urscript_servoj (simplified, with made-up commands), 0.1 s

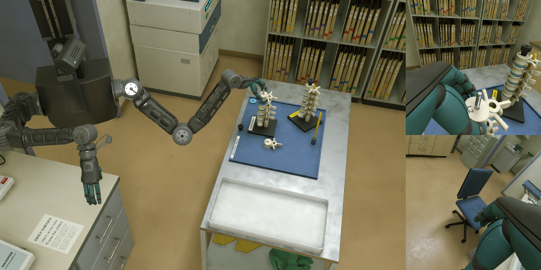R joints 110 7 -87 76 71 -90 76, 591 72 325, 3 2 -100, 99 -12 3, 96, tips 15 -12 123, 21 106 124, 4 106 125, -13 107 122. L joints 40 34 76 102 -40 -82 48, 115 885 238, 36 53 -77, 82 -57 -1, 39, tips 14 -19 124, 23 -73 125, 6 -73 125, -10 -43 56. Torso joints 313. Base. Camera 1598 290 1604, -68 13 -72, 21 98 -2
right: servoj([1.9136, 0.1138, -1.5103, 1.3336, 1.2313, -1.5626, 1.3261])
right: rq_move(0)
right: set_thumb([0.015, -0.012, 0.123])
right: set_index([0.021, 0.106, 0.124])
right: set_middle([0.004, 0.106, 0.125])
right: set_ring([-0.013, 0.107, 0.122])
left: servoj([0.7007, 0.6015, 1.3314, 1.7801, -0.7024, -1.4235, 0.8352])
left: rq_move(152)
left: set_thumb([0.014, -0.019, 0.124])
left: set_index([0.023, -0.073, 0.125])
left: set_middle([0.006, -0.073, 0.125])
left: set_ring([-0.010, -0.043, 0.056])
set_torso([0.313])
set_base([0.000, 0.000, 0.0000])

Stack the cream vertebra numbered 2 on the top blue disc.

left: servoj([0.6860, 0.5690, 1.3613, 1.7843, -0.6952, -1.3870, 0.8399])
left: rq_move(192)
left: set_thumb([0.015, -0.034, 0.121])
left: set_index([0.022, -0.065, 0.124])
left: set_middle([0.006, -0.065, 0.123])
